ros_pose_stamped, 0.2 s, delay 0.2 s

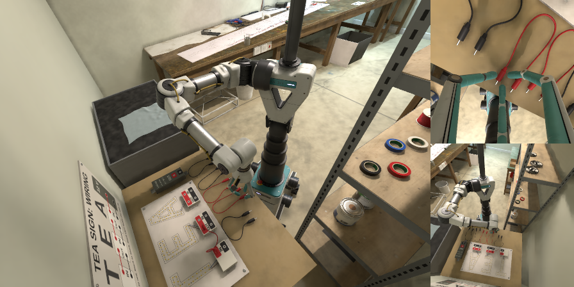R 452 -15 27, 0 0 -100, -47 -88 0, 25, tips 0 -19 199, 16 10 199, -16 10 200. Base. Camera 860 178 835, -56 -42 -72, -50 86 -11
pose: {position: {x: 0.4521, y: -0.0146, z: 0.0265}, orientation: {x: -0.970, y: 0.244, z: -0.002, w: 0.001}}
gripper: {position: 0.0251}
thumb: {thumb_x: 0.0000, thumb_y: -0.0189, thumb_z: 0.1994}
index: {index_x: 0.0160, index_y: 0.0099, index_z: 0.1991}
middle: {middle_x: -0.0164, middle_y: 0.0097, middle_z: 0.1996}
base: {forward: 0.0000, left: 0.0000, turn_left: 0.000}

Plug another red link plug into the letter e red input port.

pose: {position: {x: 0.4521, y: -0.0152, z: 0.0092}, orientation: {x: -0.971, y: 0.240, z: 0.001, w: -0.002}}
gripper: {position: 0.0257}
thumb: {thumb_x: 0.0000, thumb_y: -0.0192, thumb_z: 0.1995}
index: {index_x: 0.0163, index_y: 0.0101, index_z: 0.1992}
middle: {middle_x: -0.0167, middle_y: 0.0100, middle_z: 0.1997}
base: {forward: 0.0000, left: -0.0001, turn_left: 0.000}
